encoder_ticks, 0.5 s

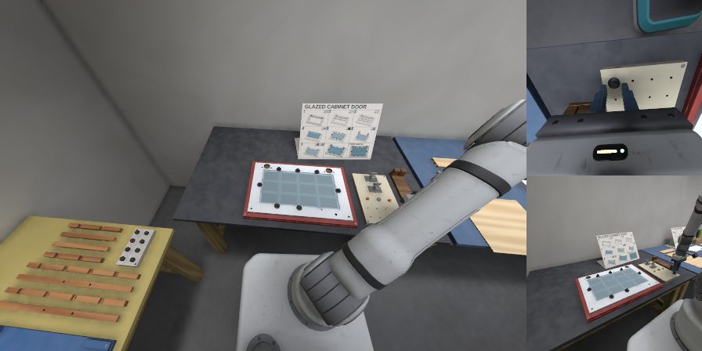R joints 56 40 106 0 35 -52, 353 -434 59, 0 1 -100, 7 100 1, 27. Torso joints 513. Base. Camera 0 152 738, 63 2 -78, 3 -100 0
2685,2500,3253,2048,2444,1454,27,513,0,0,2048

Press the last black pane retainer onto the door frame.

2686,2526,3252,2052,2419,1450,24,513,0,0,2048
